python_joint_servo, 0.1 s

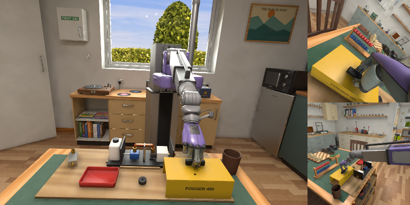R joints 18 75 144 0 -37 -2, 740 -203 398, 1 -2 -100, 96 -28 2, 14, tips 15 33 122, 23 62 123, 7 63 123, -8 28 66, -17 31 57. Torso joints 706. Base. Camera 1175 -511 758, -92 29 -28, 29 96 5
arm.servo_j([0.308, 1.313, 0.144, 0.007, -0.648, -0.033])
arm.gripper.move(0.014)
arm.move_thumb(0.015, 0.033, 0.122)
arm.move_index(0.023, 0.062, 0.123)
arm.move_middle(0.007, 0.063, 0.123)
arm.move_ring(-0.008, 0.028, 0.066)
arm.move_little(-0.017, 0.031, 0.057)
torso.move(0.706)
base.move(0.000, 0.000, 0.000)

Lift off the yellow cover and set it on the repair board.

arm.servo_j([0.309, 1.313, 0.144, 0.007, -0.649, -0.033])
arm.gripper.move(0.019)
arm.move_thumb(0.015, 0.030, 0.122)
arm.move_index(0.023, 0.066, 0.123)
arm.move_middle(0.007, 0.066, 0.123)
arm.move_ring(-0.008, 0.028, 0.065)
arm.move_little(-0.016, 0.031, 0.057)
